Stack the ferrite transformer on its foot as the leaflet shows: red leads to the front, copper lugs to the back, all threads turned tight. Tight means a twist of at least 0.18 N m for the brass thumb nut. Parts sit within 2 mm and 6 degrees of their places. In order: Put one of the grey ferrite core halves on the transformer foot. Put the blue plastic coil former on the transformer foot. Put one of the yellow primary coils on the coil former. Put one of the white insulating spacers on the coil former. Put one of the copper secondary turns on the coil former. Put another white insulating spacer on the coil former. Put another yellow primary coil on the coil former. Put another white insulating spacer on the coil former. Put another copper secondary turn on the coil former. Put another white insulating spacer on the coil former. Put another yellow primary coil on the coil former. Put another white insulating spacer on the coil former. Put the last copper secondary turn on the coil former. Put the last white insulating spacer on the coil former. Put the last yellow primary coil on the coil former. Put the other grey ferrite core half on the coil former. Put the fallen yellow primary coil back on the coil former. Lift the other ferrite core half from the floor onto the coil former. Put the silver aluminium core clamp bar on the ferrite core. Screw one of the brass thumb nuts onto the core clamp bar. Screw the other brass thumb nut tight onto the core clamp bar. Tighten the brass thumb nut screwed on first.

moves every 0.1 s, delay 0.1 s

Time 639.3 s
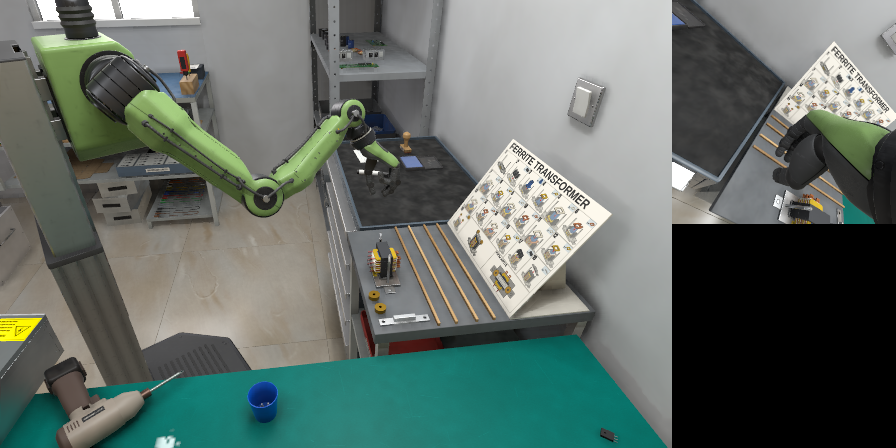C533 R523629489489598486599511501016t515531624i524562625m506562625r490540566e452614457

R505504448496522502500
R506507447497524502500
R505508449497525501500
R505508451497526500500
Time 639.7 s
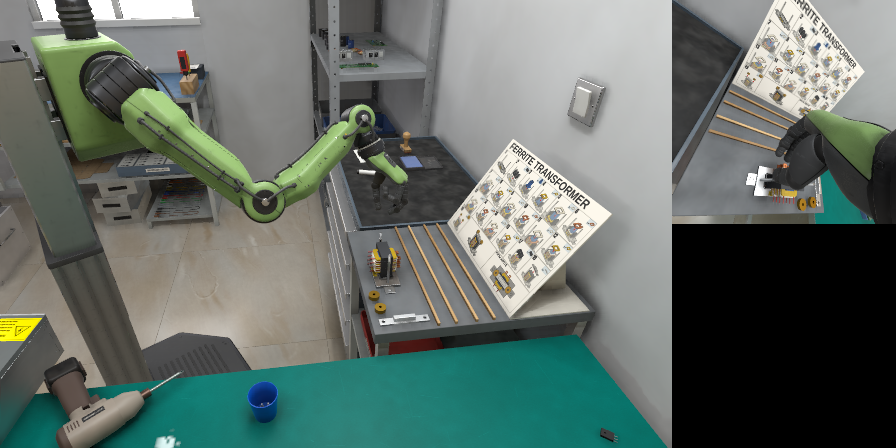C533 R525631467482597487593513466016t515531624i524562625m506562625r490540566e454611445

R504507451497526499500
R504506452497526498500
R504507452497525498500
R503507452497525497500
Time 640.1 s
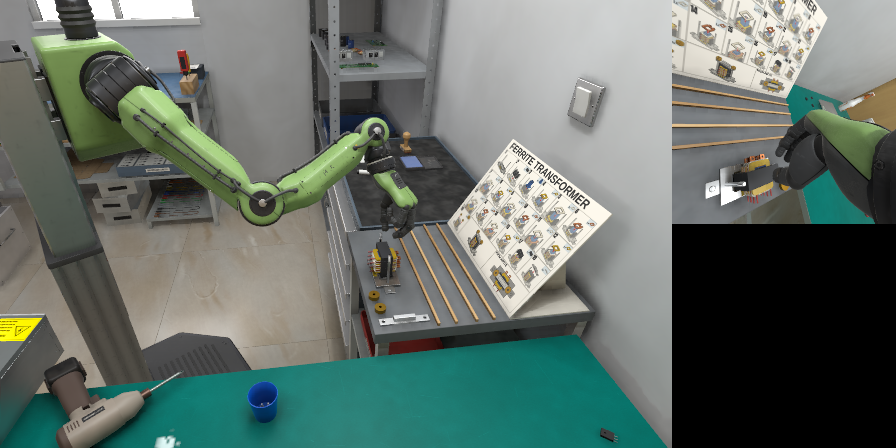C533 R527634449479597491576510436016t515531624i524562625m506562625r490540566e455608438

R503507452497525496500
R503507451497525496500
R503508450496525495500
R503512450496524494500
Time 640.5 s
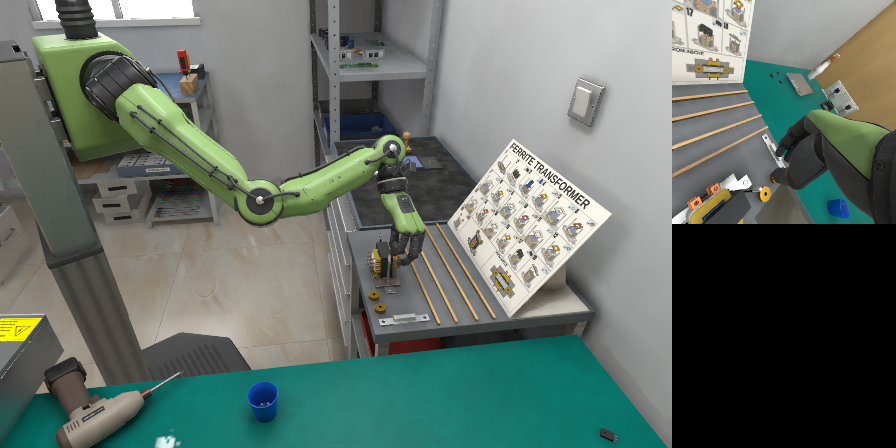C533 R529637428482598494547503412016t515531624i524562625m506562625r490540566e456603430

R502518452497522494500
R501526464498518494500
R500533478500513494500
R499530491501508495500
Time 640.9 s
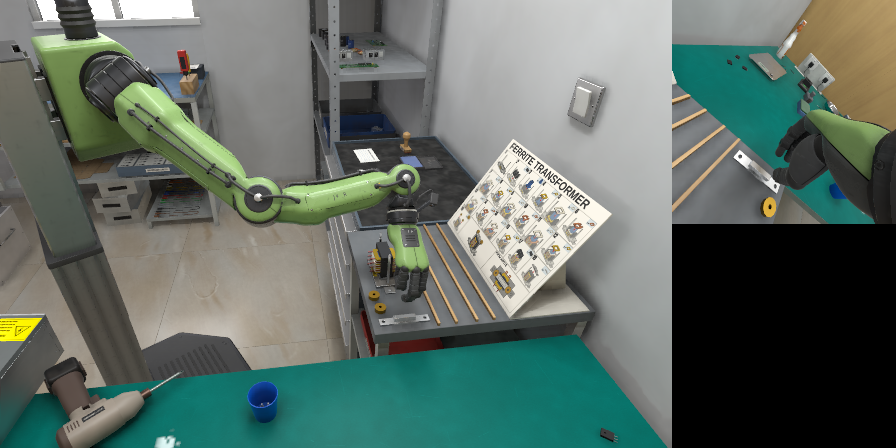C533 R530649410489599496517498401016t515531624i524562625m506563625r490540566e457600426

R499520497501505496500
R499509500
hold
R500500501
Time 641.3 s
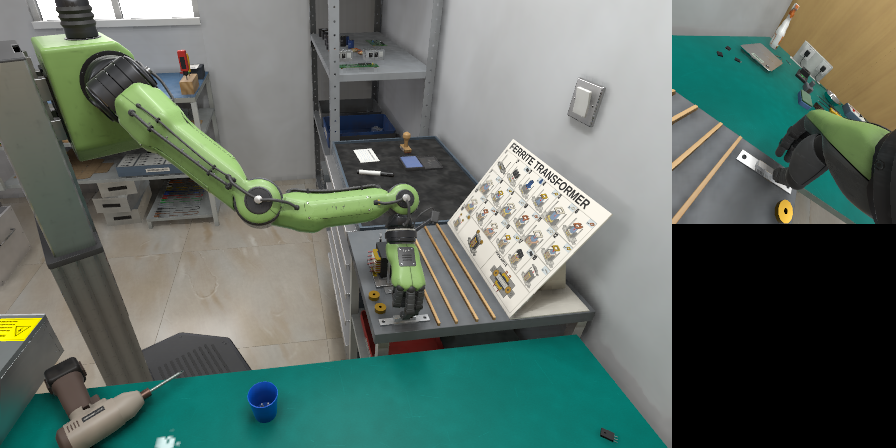C533 R530654409492600497512498401016t515531624i524562625m506563625r490540566e456602427

hold
R500501501
R501507502500500498500
R501513503500499496500
R500516503500499496500
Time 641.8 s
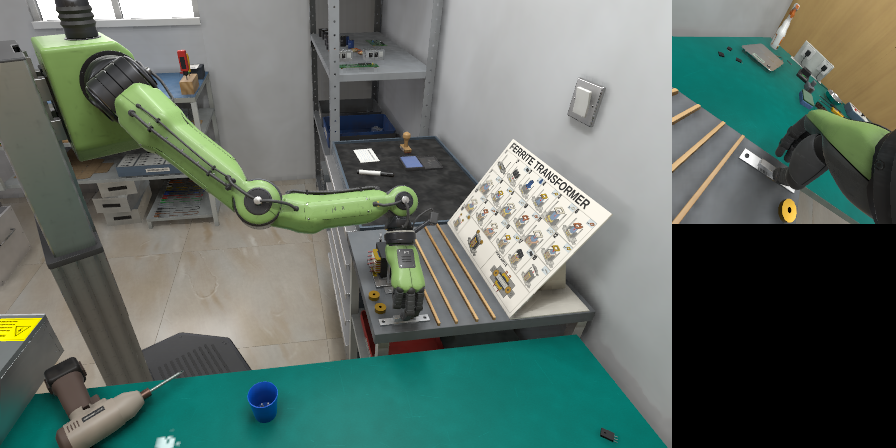C533 R530657410495600497513498401016t515531624i524562625m506563625r490540566e455603427

R500514502501500497500
R500508500
R500503500
hold
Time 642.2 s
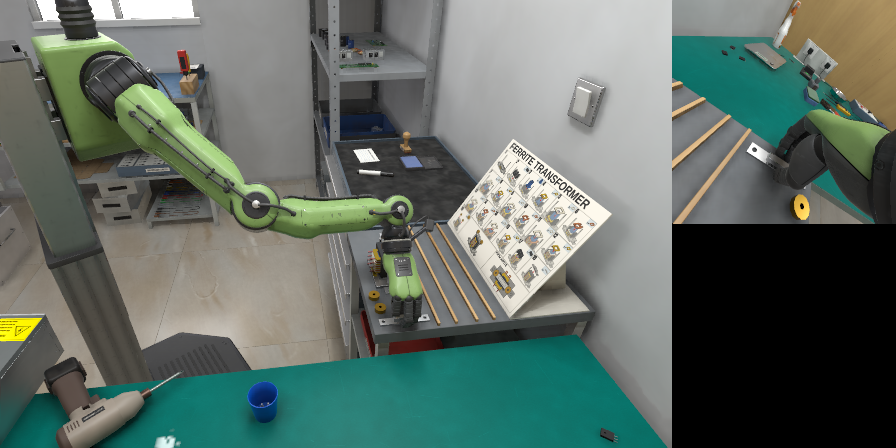C533 R530661410498600498513498401016t515531624i524562625m506563625r490540566e454604428

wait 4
R499499501
hold
hold
hold
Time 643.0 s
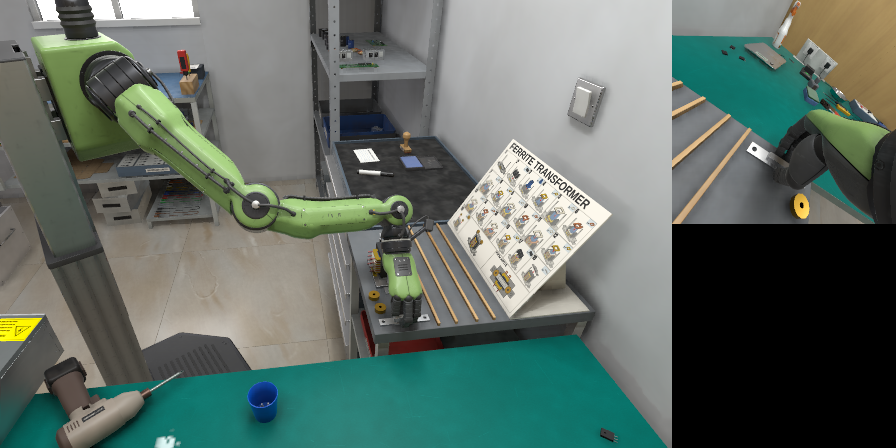C533 R530661410498600498513498401016t515531624i524562625m506563625r490540566e454605428

Rt500506500i500495500m500495500
hold
Ri500495500m500495500
Rt500505500i500495500m500495500
Rt501506498i499497499m500497499
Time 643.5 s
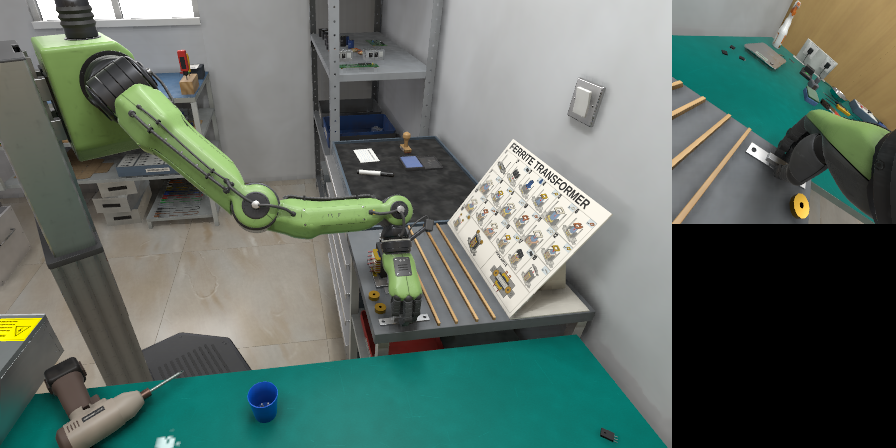C533 R530661410498600498513498401008t515535625i524557626m506558626r490540566e454605428

Rt502517494i498493497m500493496r500500498
Rt503527488i497489495m499488493r500500497
Rt503527487i497487494m499486492r500500497
Rt503527488i497486494m499485492r500500497
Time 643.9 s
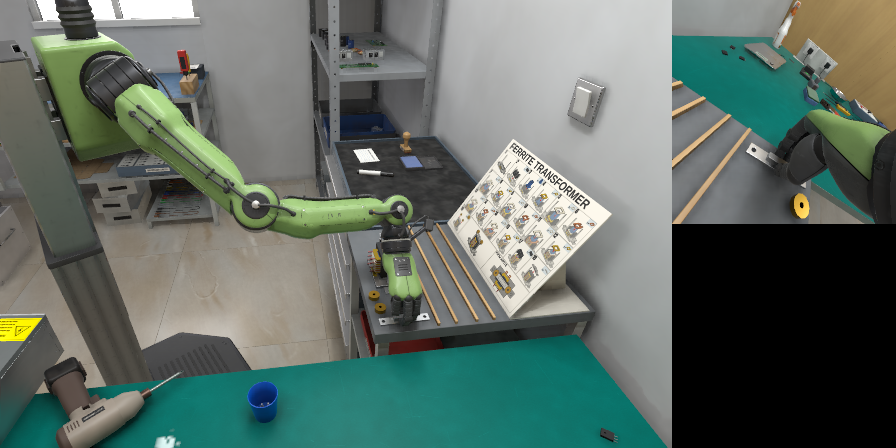C533 R530661410498600498513498401005t514538624i523557625m506559626r490540563e454605428

R500500500r500500497
Rm498484492r500500497
Rr500500497
hold
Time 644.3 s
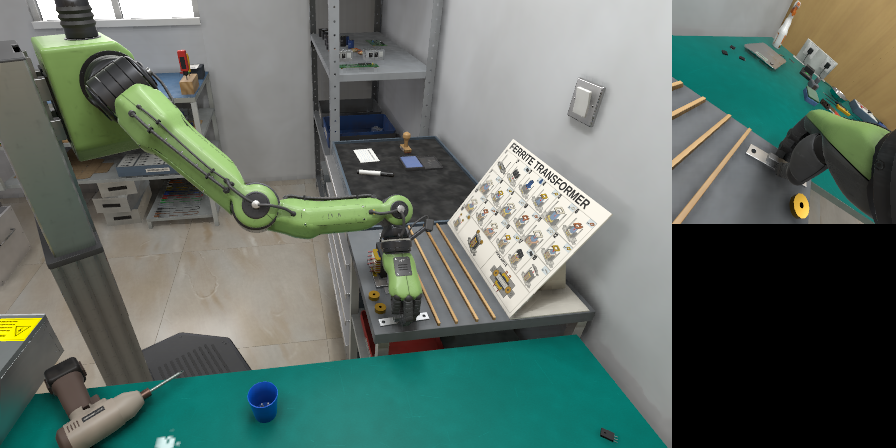C533 R530661410498600498513498401005t513538624i522557625m507559626r490540560e454605428

Rt505526488m499484491r500498502
hold
Rr500498503
Rt505526489m497486493r500498502
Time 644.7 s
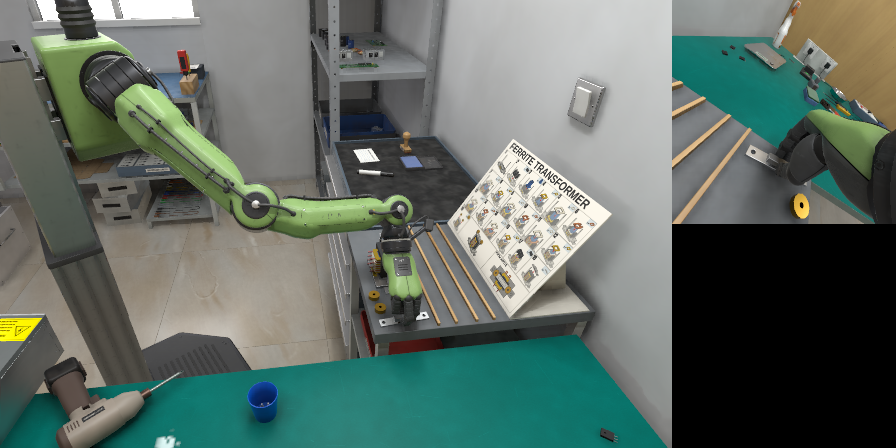C533 R530661410498600498513498401004t514538624i522557625m509559626r490538562e454605428

Rr500498502
Rr500498502
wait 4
R500499500
R500498500
R500496500500500501500
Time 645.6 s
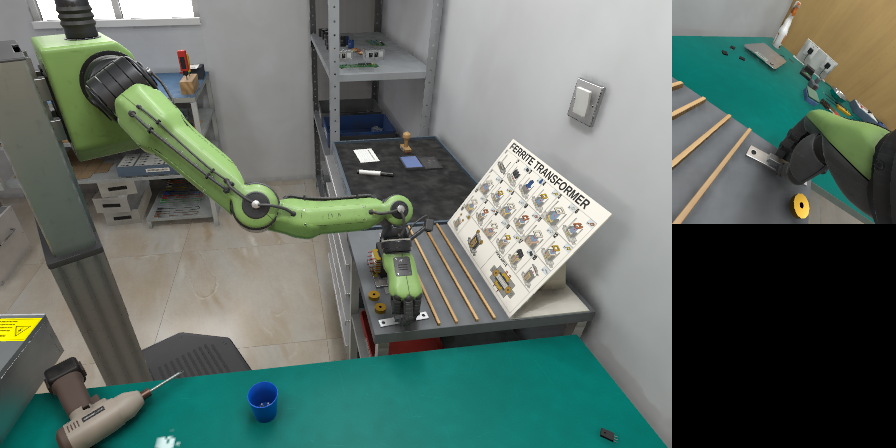C533 R530661410498600498513498401004t513539624i522557625m508559626r490536564e454605428

R500495500
R500494501
R500494501500500501500
R500494501
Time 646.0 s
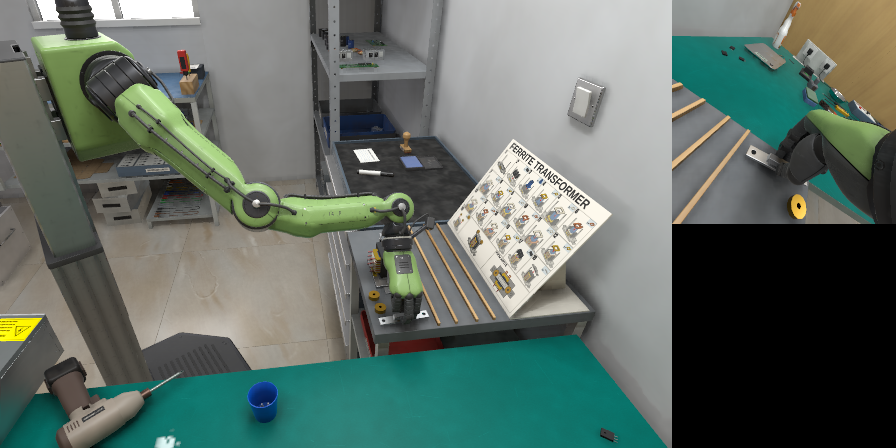C533 R530659411497600498513498401004t513539624i522557625m508559626r490536564e455604428

R500496501
hold
R499499501
hold
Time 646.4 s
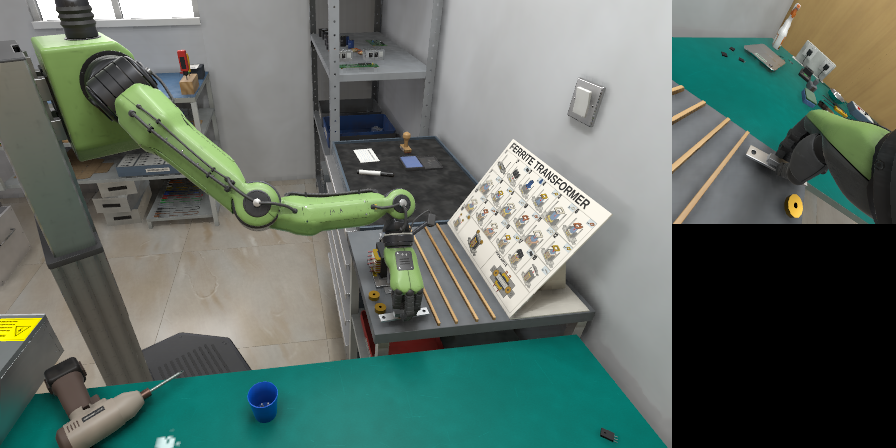C533 R530658411496600498513498401004t513539624i522557625m508559626r490536564e455604428

hold
R500492500499499501500
R500485500499498501500
R501479500498497502500
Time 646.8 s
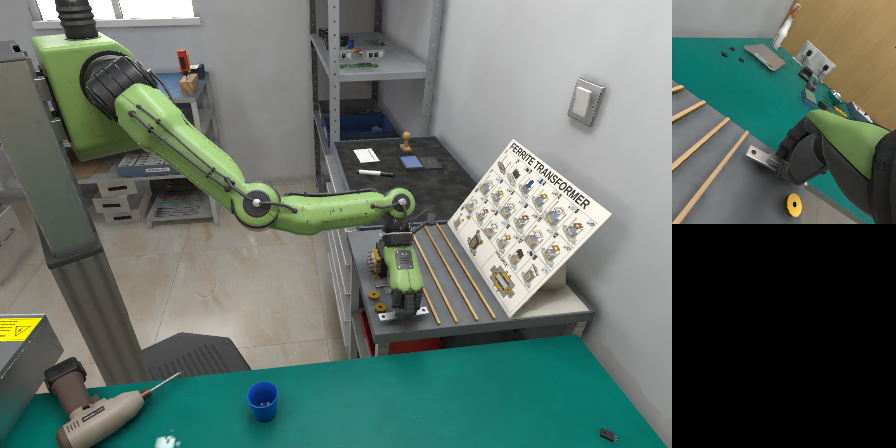C533 R530656411495600497514497401004t513539624i522557625m508559626r490536564e455603427

R500477501498495503500
R500476503498494503500
R500476505499494504500
R499477509499494504500
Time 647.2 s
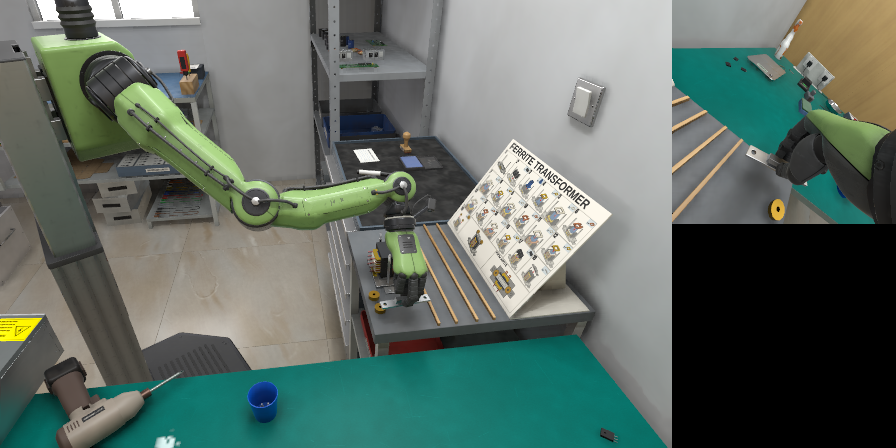C533 R530646412492599494521495402004t513539624i522557625m508559626r490536564e456601425

R499479513500493503500
R498484516500492503500
R498487519501491503500
R497492523501490502500
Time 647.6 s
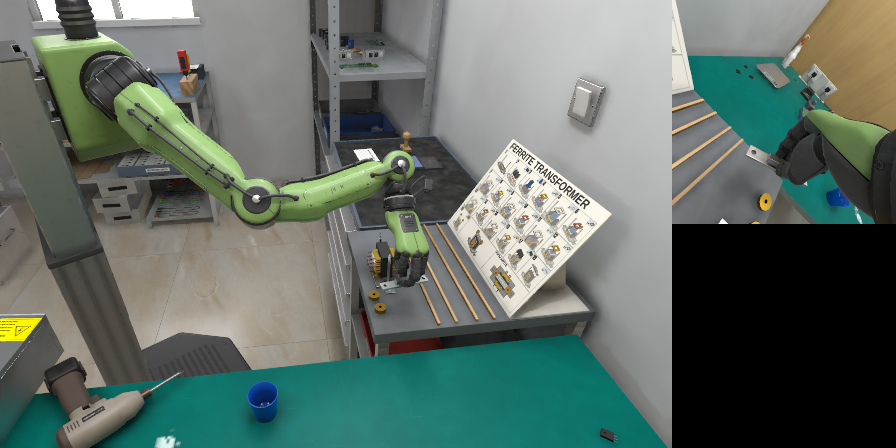C533 R530638417488599492532497405004t513539624i522557625m508559626r490536564e456601425

R497496524501490502500
R497499524502490502500
R498499524502490502500
R497499525502489502500
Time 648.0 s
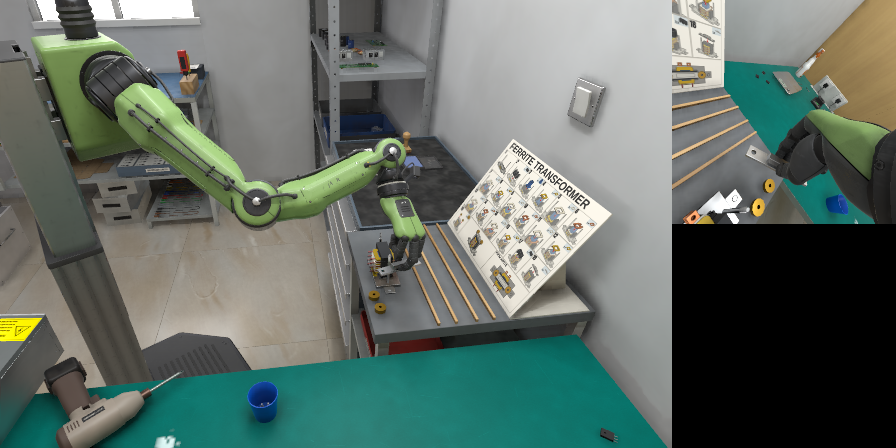C533 R528636427486599492546500411004t513539624i522557625m508559626r490536564e455603428

R497499525502489501500
R497499524502489501500
R498499524502488501500
R498499524502488501500
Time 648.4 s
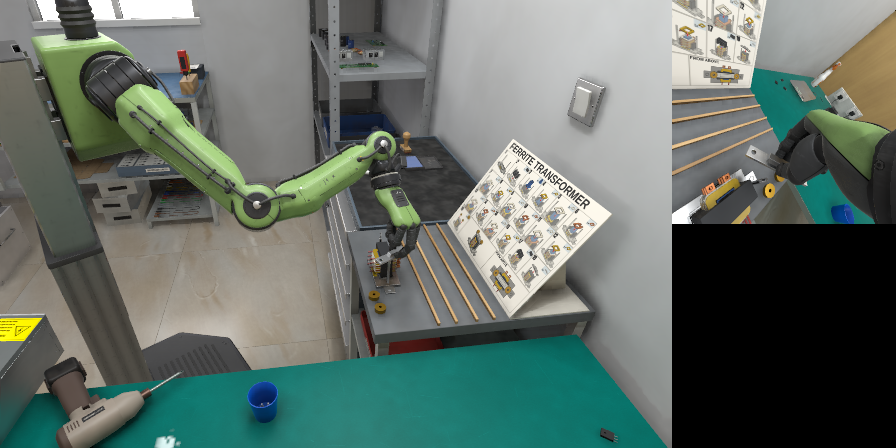C533 R527636438485599492560503420004t513539624i522557625m508559626r490536564e454606431

R497499524502489501500
R497499524502489501500
R497499523502489501500
R497500523502488501500
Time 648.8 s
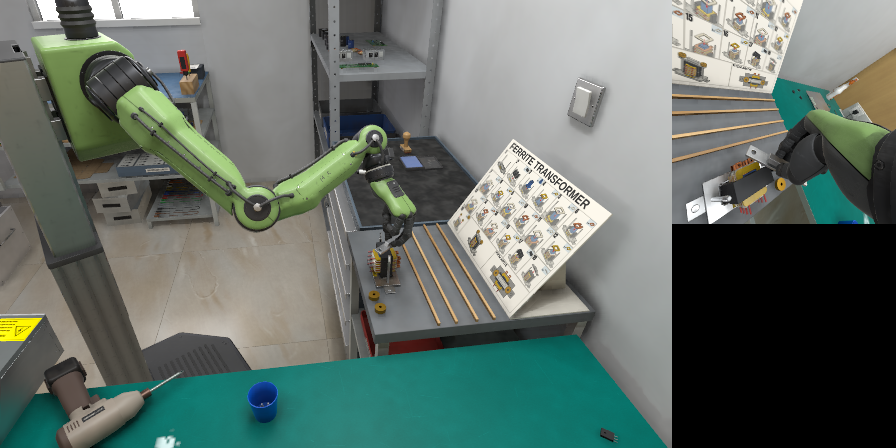C533 R526635448485599492573505432004t513539624i522557625m508559626r490536564e453609434

R497500523502488500500
R497499524502488500500
R497499524502489500500
R497499524502489500500
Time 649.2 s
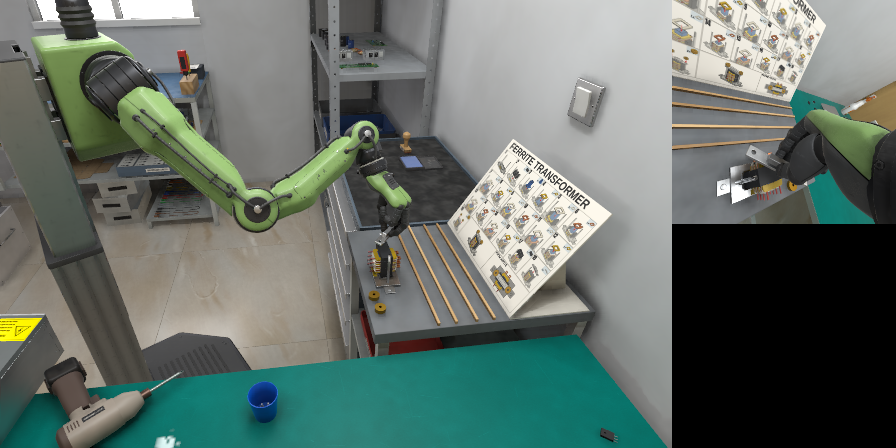C533 R525635458487599491584507446004t513539624i522557625m508559626r490536564e451612438

R497499524502489499500
R497499524502488499500
R497500524502488499500
R497499525502489499500
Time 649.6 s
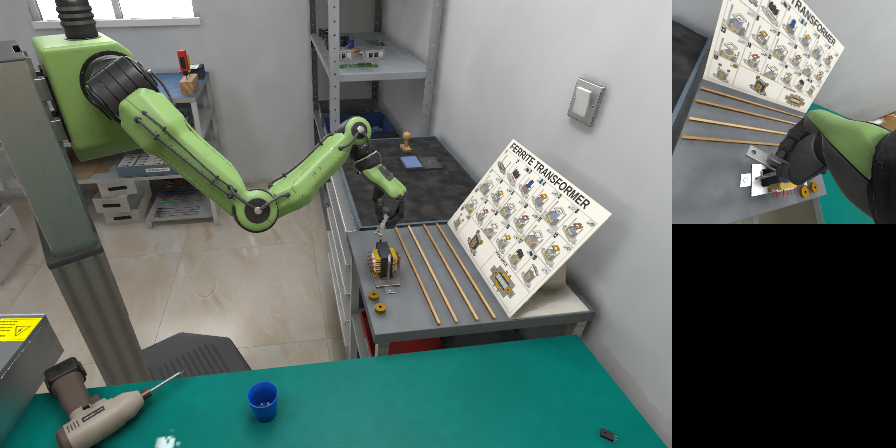C533 R523635468489599492592507462004t513539624i522557625m508559626r490536564e450614442

R496499525502489499500
R496499525502489499500
R497499524502489499500
R497499525502489499500
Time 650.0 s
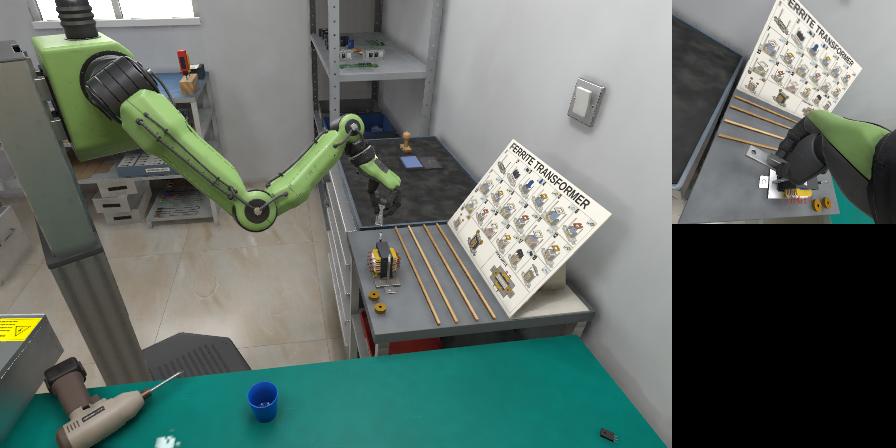C533 R522635478492599493597506478004t513539624i522557625m508559626r490536564e448617447

R496499525502490499500
R496499525502490499500
R497499524502491498500
R497499524503491498500
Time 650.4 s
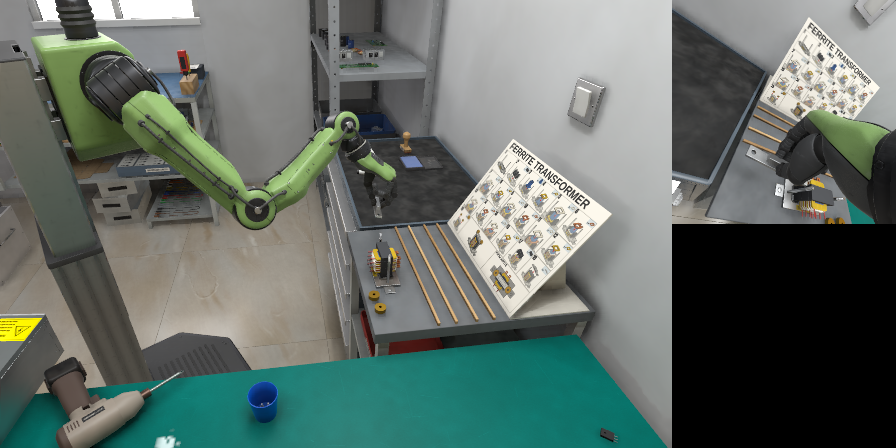C533 R521634489495600494600505493004t513539624i522557625m508559626r490536564e446618453

R496499525503491499500
R496499525502491499500
R496500524502492499500
R497500524503493499500
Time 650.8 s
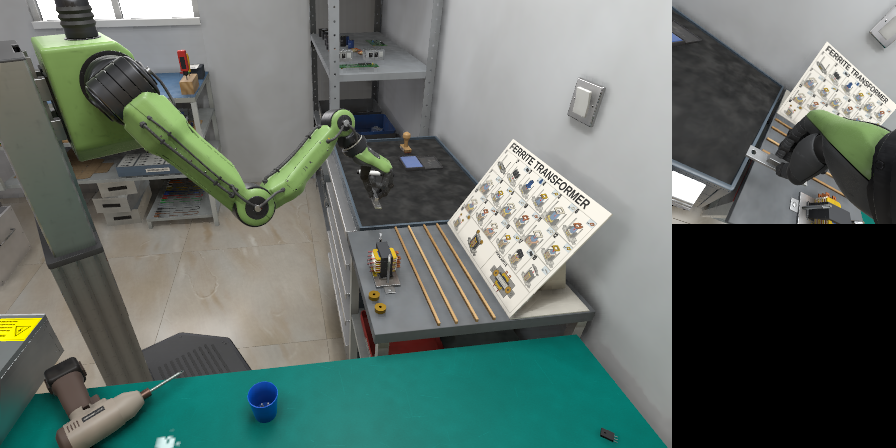C533 R519634499497600497600503506004t513539624i522557625m508559626r490536564e445620459

R497499523503493499500
R497499520502494500500
R498499516502496500500
R498500510
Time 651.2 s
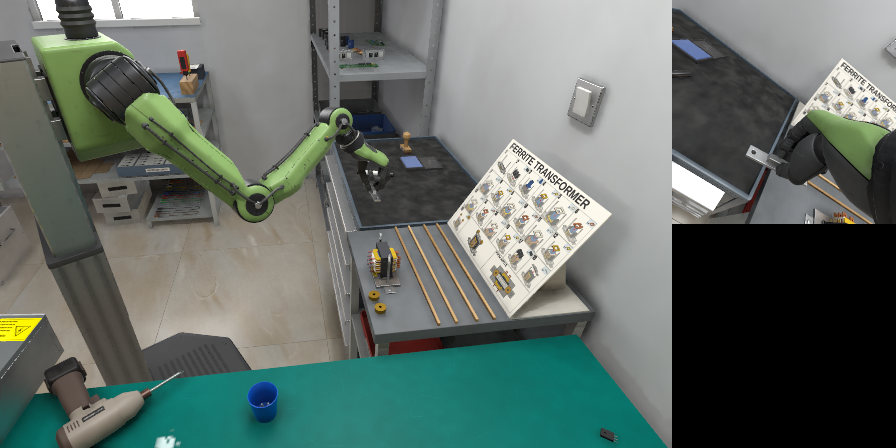C533 R518634508498600500599502516004t513539624i522557625m508559626r490536564e444620465

hold
R500500500
hold
hold
B500500493
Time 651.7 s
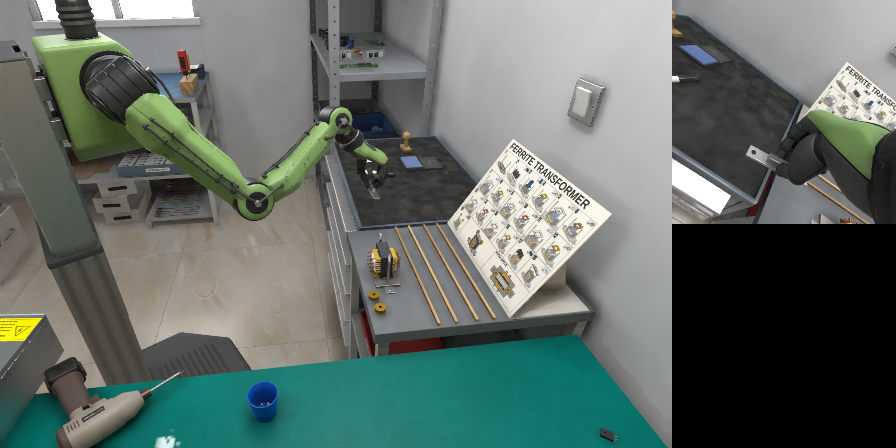C533 R518634510498600501599501517004t513539624i522557625m508559626r490536564e443620465

B500500479
B500500463
R500500498 B500500450
B500500439
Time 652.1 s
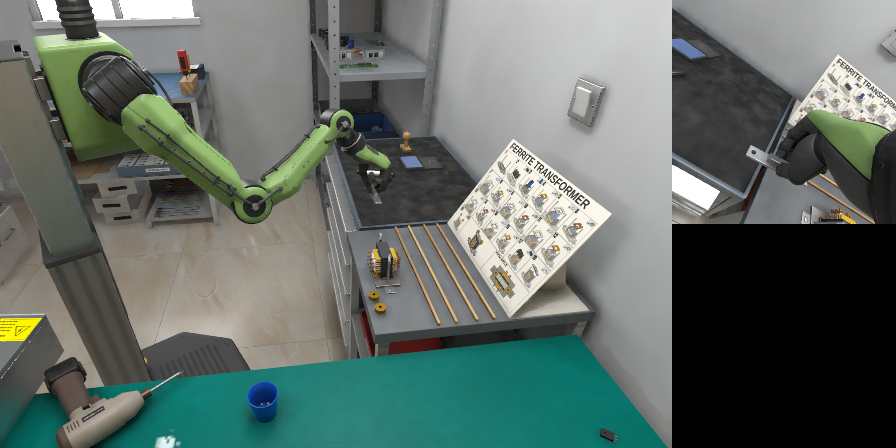C533 R520634497499600501600501509004t513539624i522557625m508559626r490536564e442620456

R499500499 B500500432
B500500429
B500500428
R500499500 B500500431
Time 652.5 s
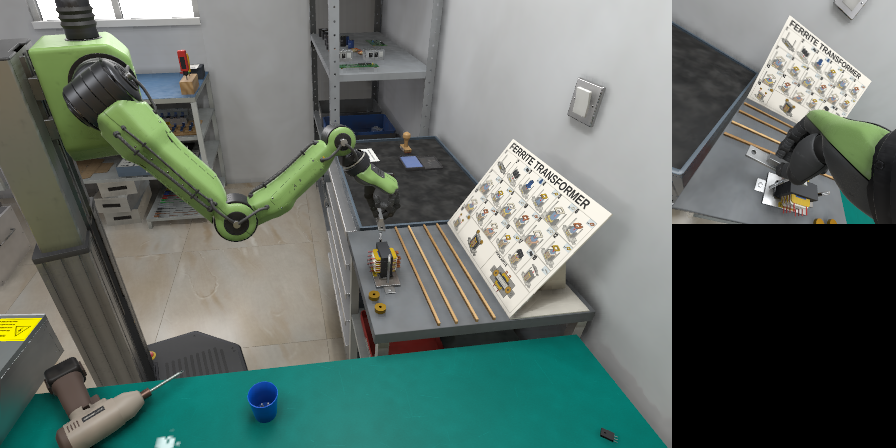C533 R520634462499600501599501488004t513539624i522557625m508559626r490536564e435620438

B500500439
B500500449
B500500460
R500500501 B500500474
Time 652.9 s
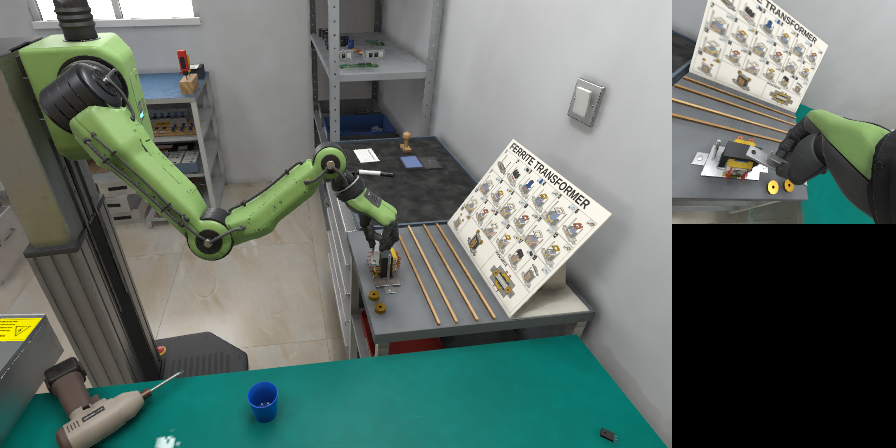C533 R515634433499600501596501471004t513539624i522557625m508559626r490536564e428620425

hold
R500500501
hold
hold
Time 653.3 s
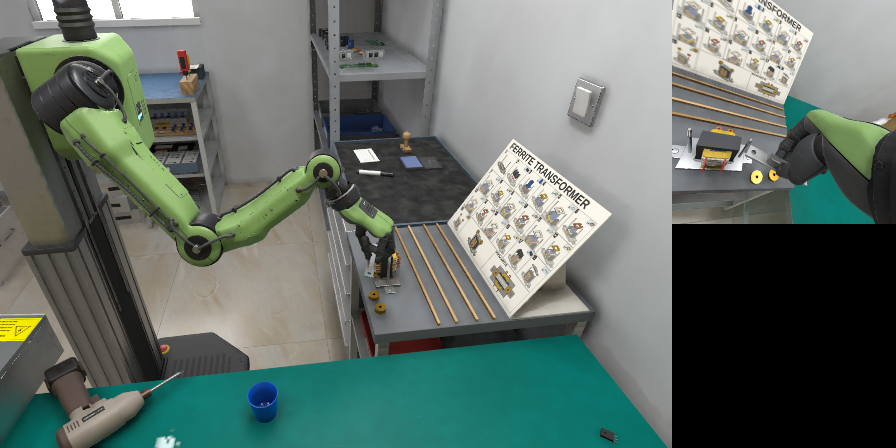C533 R514634428499600501595501468004t513539624i522557625m508559626r490536564e427620424

hold
hold
R502499506500498499500
R505499513500496499500
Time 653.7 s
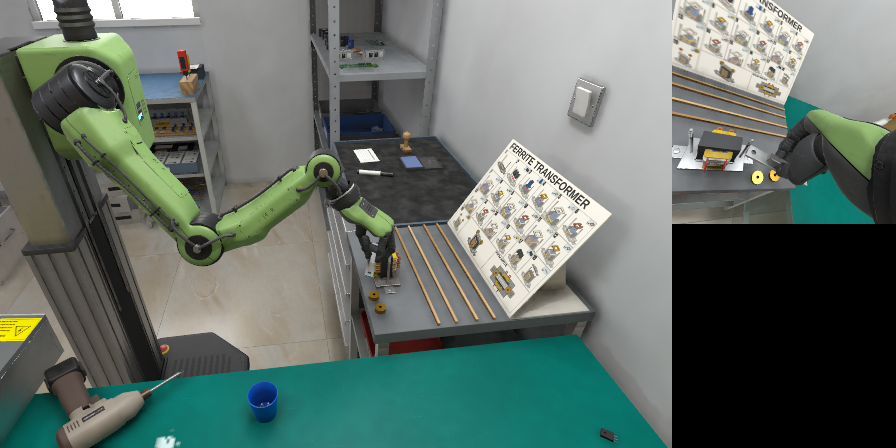C533 R514634429499600501595501469004t513539624i522557625m508559626r490536564e427620424

R506499518500494498500
R507498520500492497500
R507498521499491496500
R507498521499491496500
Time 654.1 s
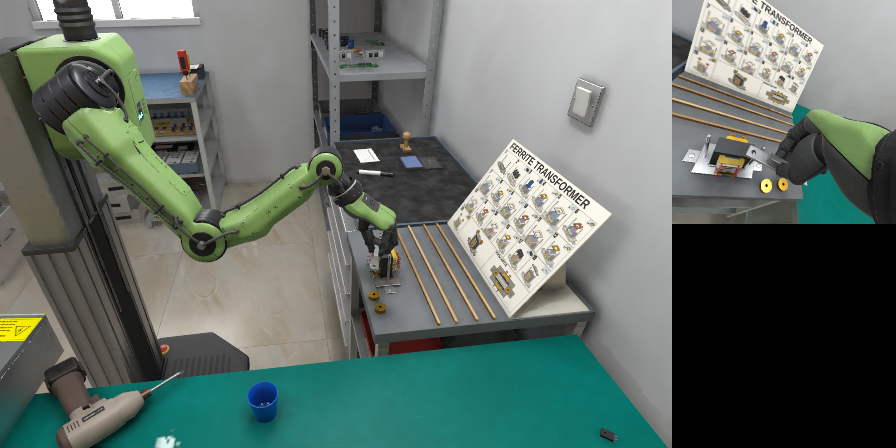C533 R517633436502600501598498479004t513539624i522557625m508559626r490536564e428620429

R507498521499491496500
R507499521499491495500
R506500521499491495500
R506502521499491495500
